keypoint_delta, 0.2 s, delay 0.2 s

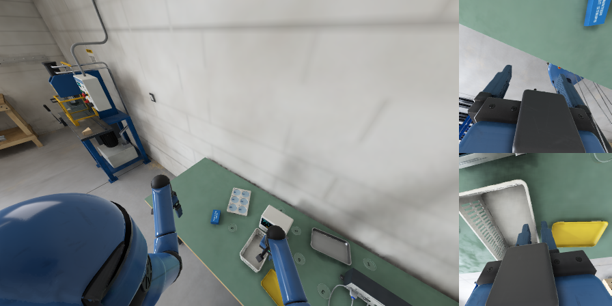R 197 899 296, 0 100 0, 78 0 -63, 24. L -308 751 455, 0 100 0, 90 0 -43, 94. Base. Camera 1784, 0 62 79, 100 0 0

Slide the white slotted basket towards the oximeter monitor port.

R500502499519500486481500517 L500500500 B500500500
